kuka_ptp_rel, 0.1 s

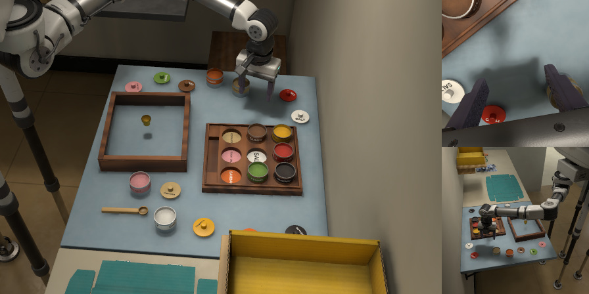R joints -50 99 100 88 80 80 82, 802 60 81, 0 -1 -100, -87 48 0, 70. Torso joints 659. Base. Camera 573 -955 1026, 9 65 -75, 99 -11 2

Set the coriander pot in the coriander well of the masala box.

PTP_REL {A1 -2.62, A2 -0.17, A3 0.11, A4 0.60, A5 0.38, A6 -0.38, A7 3.27}
